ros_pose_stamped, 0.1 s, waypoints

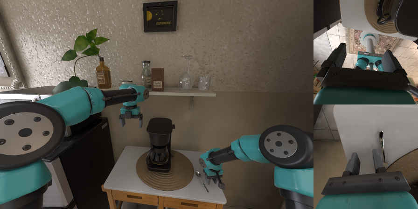R 582 -281 883, 0 0 -100, -21 98 0, 36. L 581 210 1253, 0 0 -100, 0 -100 0, 94. Camera 63 10 1546, 95 10 -31, 11 -99 0
right_pose: {position: {x: 0.5820, y: -0.2808, z: 0.8835}, orientation: {x: 0.104, y: -0.995, z: -0.001, w: 0.001}}
right_gripper: {position: 0.0356}
left_pose: {position: {x: 0.5809, y: 0.2096, z: 1.2529}, orientation: {x: 1.000, y: 0.000, z: 0.000, w: 0.001}}
left_gripper: {position: 0.0940}

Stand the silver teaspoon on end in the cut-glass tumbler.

right_pose: {position: {x: 0.5652, y: -0.2701, z: 0.8793}, orientation: {x: 0.123, y: -0.992, z: 0.000, w: 0.002}}
left_pose: {position: {x: 0.5809, y: 0.2096, z: 1.2528}, orientation: {x: 1.000, y: 0.000, z: 0.000, w: 0.001}}
